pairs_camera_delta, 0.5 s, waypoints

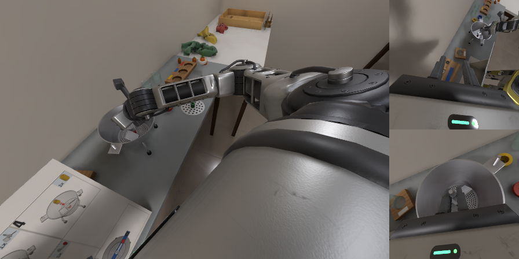R -257 -39 519, -61 14 78, 52 -67 53, 13. L -537 125 18, 8 -17 98, 99 8 -6, 40. Base. Head -46 52. Camera 514, 0 -61 -79

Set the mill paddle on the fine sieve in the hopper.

R: position x=+1 y=+2 z=+2 rotation rx=+0.0 ry=+0.0 rz=+0.0 grip=-7 | L: position x=+0 y=+0 z=+0 | base forward=+0 left=+0 turn_left=+0.0 | head pan=+0.1 tilt=-0.1
